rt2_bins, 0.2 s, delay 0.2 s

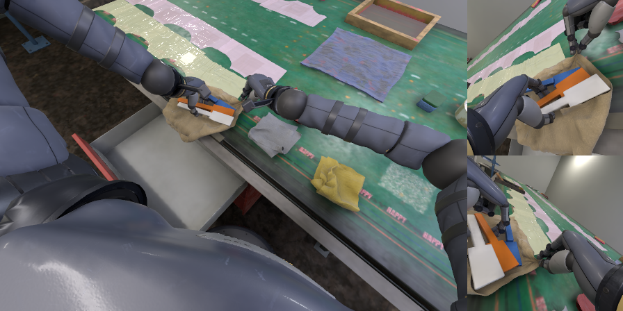R 558 163 877, 18 41 -89, 74 54 40, 0, tips 13 39 125, 25 48 125, 3 46 125, -10 43 56, -22 42 51. L 472 292 867, 0 -2 -100, -100 -3 0, 38, tips 15 -20 124, 24 -73 125, 6 -73 125, -10 -42 57, -21 -41 52. Base. Head 22 62. Camera 110 24 1348, 43 18 -88, 38 -93 0

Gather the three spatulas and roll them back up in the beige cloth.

0 128 128 128 128 128 128 255 128 128 128 128 128 128 128 128 128 128 128 128 128 128 128 127 129 128 130 127 128 141 128 131 128 128 127 128 128 125 128 128 128 128 128 128 128 128 128 128 128 128
